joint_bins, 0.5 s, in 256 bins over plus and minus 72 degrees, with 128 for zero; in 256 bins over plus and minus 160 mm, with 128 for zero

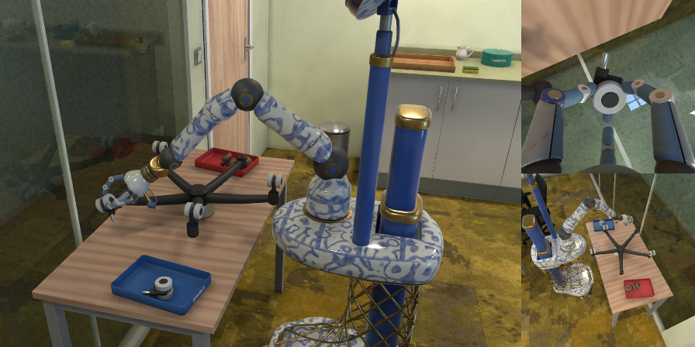R joints -15 44 -4 95 -34 -15 2, 742 173 173, 76 28 -58, 32 62 72, 42, tips 0 -27 145, 25 15 146, -27 16 146. Torso joints 520. Base. Camera -90 1414 967, 23 -87 -44, -97 -26 1

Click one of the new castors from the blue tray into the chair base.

114 135 91 137 144 86 82 49 128 128 128 128 128 128 128 128 128 128 128 128 128
